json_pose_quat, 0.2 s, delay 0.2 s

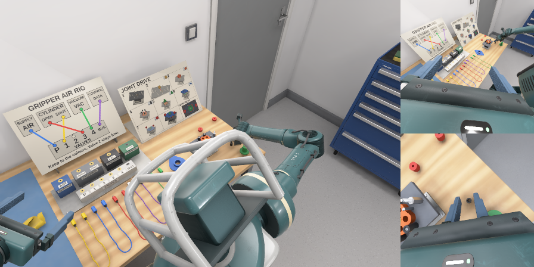R 469 -560 846, 47 -27 -84, -49 -87 0, 30. L 317 239 1285, 57 -70 -43, -81 -54 -21, 110. Base. Camera -119 167 1818, 53 -46 -71, -64 -77 2
{"right": {"position": [0.469, -0.560, 0.846], "rotation": [0.073, 0.929, -0.244, 0.270], "gripper": 0.030}, "left": {"position": [0.317, 0.239, 1.285], "rotation": [0.170, 0.719, -0.447, 0.504], "gripper": 0.110}, "base": [0.000, 0.000, 0.000]}

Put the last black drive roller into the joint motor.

{"right": {"position": [0.470, -0.561, 0.827], "rotation": [0.073, 0.929, -0.244, 0.269]}, "left": {"position": [0.317, 0.238, 1.285]}}
